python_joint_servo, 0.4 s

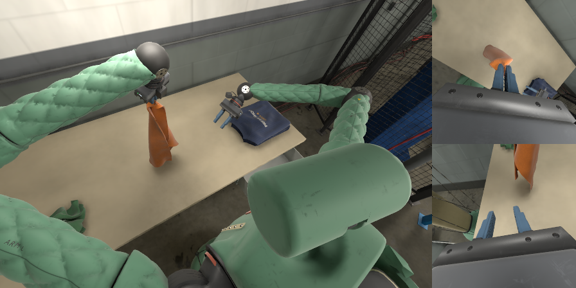R joints 79 74 -92 119 134 -54 -74, 606 -255 1056, -12 81 -58, 99 15 0, 40. L joints 107 36 -82 121 89 -96 108, 655 38 1321, 37 0 -93, 37 -92 15, 4. Torso joints 750. Base. Camera 118 198 1828, 42 -39 -82, -58 -81 9
right.servo_j([1.384, 1.285, -1.597, 2.081, 2.337, -0.944, -1.297])
right.gripper.move(0.040)
left.servo_j([1.862, 0.634, -1.430, 2.114, 1.547, -1.676, 1.885])
left.gripper.move(0.004)
torso.move(0.750)
base.move(0.000, 0.000, 0.000)

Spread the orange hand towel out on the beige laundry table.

left.servo_j([1.867, 0.630, -1.431, 2.113, 1.542, -1.680, 1.854])
left.gripper.move(0.000)
